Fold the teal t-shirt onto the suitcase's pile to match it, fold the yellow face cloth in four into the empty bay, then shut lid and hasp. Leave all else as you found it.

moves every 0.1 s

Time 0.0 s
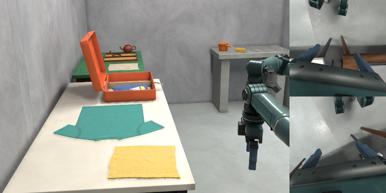C518 R609636578500600500479500402110e656591637 L583635495501600500479500402110e595590420

hold
hold
B501498500
B503496501
B505494502
B506492502
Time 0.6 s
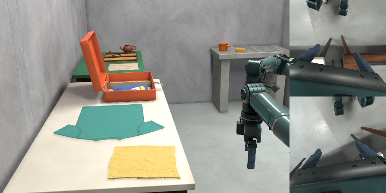C518 R607636580500600500480500402110e654591638 L582635497501600500480501402110e594590422

B508490502
B509488502
B510486503
B511484504
B513483504
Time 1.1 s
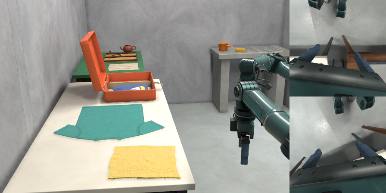C518 R603636588500600500481500402110e649591646 L578635504501600500481501402110e592590429

B515481504
B515479505
B516477505
B518476505
B520475506
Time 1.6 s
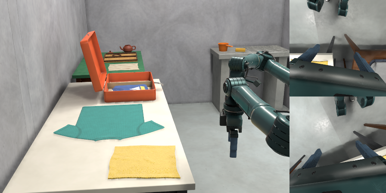C518 R595636600500600500483500402110e641591659 L572635516501600500483500402110e587590441

B521473506
B521471506
B522470507
B523468507
B524467507
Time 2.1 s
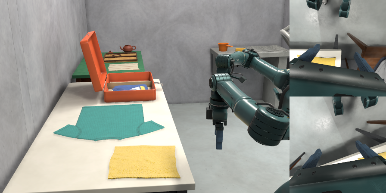C518 R584636617500600500485500401110e628591676 L563635532501600500485501401110e580590457

B525467508
B526466508
B527465508
B527464508
B528463508
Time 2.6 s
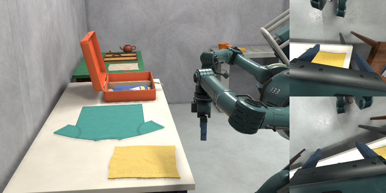C518 R570636636500600500488500401110e613591696 L551635550501600500488500401110e571590475

B528462508
B529461509
B529461509
B529462509
B530461509
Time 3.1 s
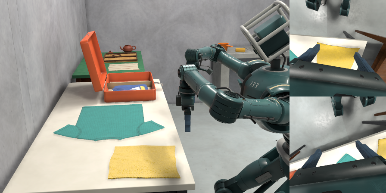C518 R554636656500600500492500400110e595591718 L539635570500600500492500400110e561590496

B529461508
B529460508
B530460509
B530460509
B530460509
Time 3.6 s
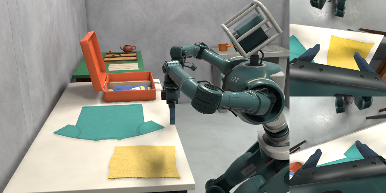C518 R537636676500600500495500400110e576591739 L525635590501600500495500400110e550590516

B530461509
B529462509
B528462509
B527463508
B528463508
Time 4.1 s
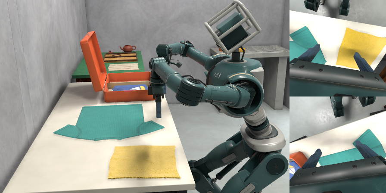C518 R520636695500600500498500400110e557591760 L511635609500600500498500400110e538590536

B527464508
B526465508
B525466508
B525467507
B524468507
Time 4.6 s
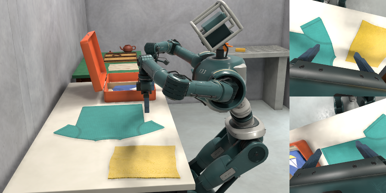C518 R505636712500600500501500400110e539591778 L498635625500600500501500400110e527590553

B523469507
B522470507
B521472506
B520474506
B518476505
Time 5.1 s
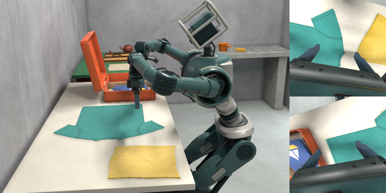C518 R491636725500600500504500400110e524591792 L487635638500600500504500400110e517590568

B517477505
B516478505
B515480505
B514481504
B513483504
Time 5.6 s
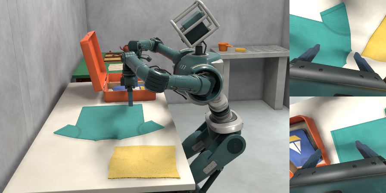C518 R482636735500600500506500400110e513591802 L478635647500600500506500400110e510590578

B511486503
B509487503
B508489502
B507491502
B505493502
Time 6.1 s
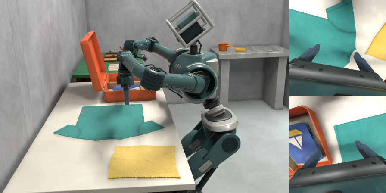C518 R476636740500600500506500400110e506591808 L474635652501600500507500400110e506590584

B504495501
B502497500
hold
hold
hold
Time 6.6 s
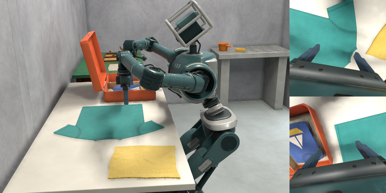C518 R475636741500600500507500400110e505591810 L473635653500600500507500400110e505590585

hold
R500501500500504500500 L501501501500495500500
R501501499500508500496 L503501501500490500496
R502502499500512500500 L504501501500486500500
R502503498500515500495 L505502502500483500497
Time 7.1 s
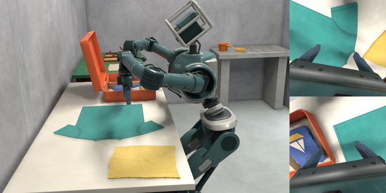C518 R476636740500600500492500400103e505591810 L474636654500600500523500403103e505590585

R502503498500516500500 L505503502500481500500
R502503498500517500497 L505503502500481500497
R502503499500517500500 L506502502500481500500
R502503499500516500500 L506502502500481500497
R502503498500516500500 L506503502500481500500e503495499
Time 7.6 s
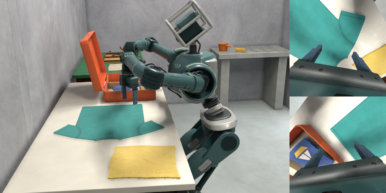C518 R477638739500600500461500408100e504591809 L478637655500600500557500418097e506589585

R501503498500516500495e501496500 L505503502500481500497
R502503499500516500500 L505503502500481500500
R502504499500516500497 L506503502500481500500
R502504498500516500500 L506503501500481500500
R502503498500516500497 L505503502500481500495
